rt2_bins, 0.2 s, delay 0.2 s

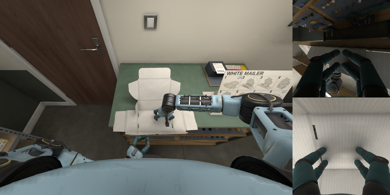R 388 -109 868, 8 0 -100, -3 100 0, 70, tips 19 -43 131, 19 42 131, -19 42 131, -19 -43 131. L 248 7 877, 80 -53 -27, 55 83 0, 5, tips 19 10 131, 19 -11 131, -19 -11 131, -19 8 130. Base. Head 0 58. Camera 118 1 1537, 53 0 -85, 0 -100 0

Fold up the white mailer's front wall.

0 128 128 128 128 128 128 94 128 128 128 128 128 128 128 128 128 128 128 128 139 130 131 155 160 117 243 128 128 128 128 128 128 128 128 128 128 129 129 128 128 128 128 128
